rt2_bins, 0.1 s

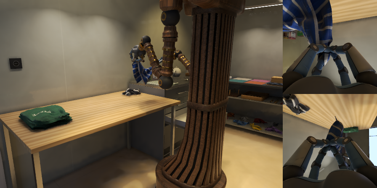R 541 -157 1119, 49 69 -53, -36 72 60, 8, tips 0 -13 174, 14 0 174, -1 14 174, -9 -4 172. L 600 83 1220, 77 -26 -58, -17 79 -58, 2, tips 0 12 175, 9 1 173, 2 -10 174, -10 3 174. Base. Camera -762 1408 1319, 67 -71 -22, -72 -69 0

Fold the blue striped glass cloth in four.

0 126 128 122 129 127 128 255 128 128 128 128 128 128 128 128 128 128 128 128 127 126 137 129 131 135 255 128 128 128 128 128 128 128 128 128 128 128 128 128 128 128
